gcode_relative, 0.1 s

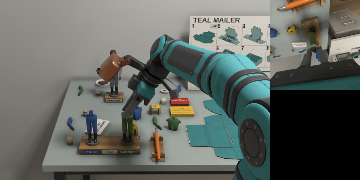R 470 -80 137, 34 40 -85, -76 65 0, 25. Base. Camera -282 534 718, 67 -58 -46, -65 -76 0

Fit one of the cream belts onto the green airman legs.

G91 G1 X0.0 Y0.0 Z0.0 A0.0 B0.0 C0.0 S36.9
